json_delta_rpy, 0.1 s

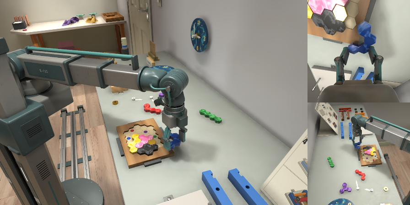R 95 -707 976, 0 0 -100, 92 -39 0, 56. Base. Camera -442 -978 1497, 72 47 -51, 52 -85 -5

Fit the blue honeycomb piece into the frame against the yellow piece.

{"arm": {"position": {"x": 1.3, "y": 12.6, "z": 0.0}, "rotation": {"roll": 0.1, "pitch": -0.2, "yaw": 9.3}, "grip": 0.48}}
